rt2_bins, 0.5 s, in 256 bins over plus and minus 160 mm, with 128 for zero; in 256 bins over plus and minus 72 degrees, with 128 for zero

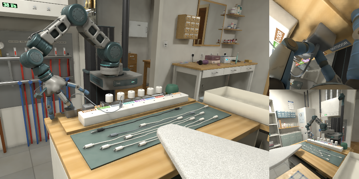R 306 -350 857, 6 53 -85, -99 10 0, 6, tips 0 -12 156, 98 0 155, 0 13 157, -97 0 155. Base. Camera 1155 -541 1180, -80 53 -28, 54 84 4

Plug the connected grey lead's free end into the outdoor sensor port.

0 128 127 131 128 128 128 255 128 115 137 128 128 128 128 148 145 128 128 128 128 128 128
